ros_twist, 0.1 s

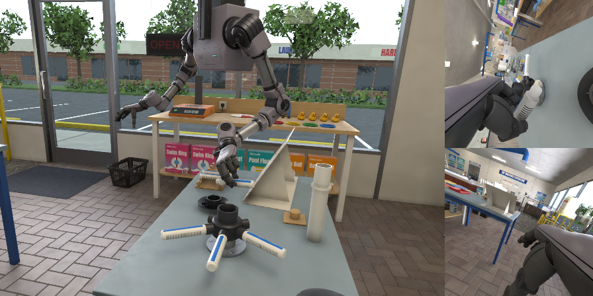R 322 -526 214, 38 0 -93, 65 -71 27, 96, tips 15 -12 123, 26 105 124, 5 106 125, -16 106 122, -40 102 103. L 206 405 137, -17 60 -78, -88 -45 -16, 19, tips 14 -30 124, 22 -63 125, 5 -65 125, -12 -43 56, -28 -40 51. Base. Camera 771 1147 497, -55 -80 -25, -83 56 4

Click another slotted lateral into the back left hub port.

right_twist: {linear: {x: 0.000, y: 0.000, z: 0.000}, angular: {x: 0.00, y: 0.00, z: 0.00}}
right_gripper: {position: 0.096}
right_thumb: {thumb_x: 0.000, thumb_y: 0.000, thumb_z: 0.000}
right_index: {index_x: 0.000, index_y: 0.000, index_z: 0.000}
right_middle: {middle_x: 0.000, middle_y: 0.000, middle_z: 0.000}
right_ring: {ring_x: 0.000, ring_y: 0.000, ring_z: 0.000}
right_little: {little_x: 0.000, little_y: 0.000, little_z: 0.000}
left_twist: {linear: {x: -0.031, y: 0.083, z: -0.052}, angular: {x: 0.17, y: -0.24, z: 0.70}}
left_gripper: {position: 0.004}
left_thumb: {thumb_x: 0.000, thumb_y: 0.000, thumb_z: 0.000}
left_index: {index_x: 0.000, index_y: 0.000, index_z: 0.000}
left_middle: {middle_x: 0.000, middle_y: 0.000, middle_z: 0.000}
left_ring: {ring_x: 0.000, ring_y: 0.000, ring_z: 0.000}
left_little: {little_x: 0.000, little_y: 0.000, little_z: 0.000}
cmd_vel: {linear: {x: 0.000, y: 0.000}, angular: {z: 0.00}}
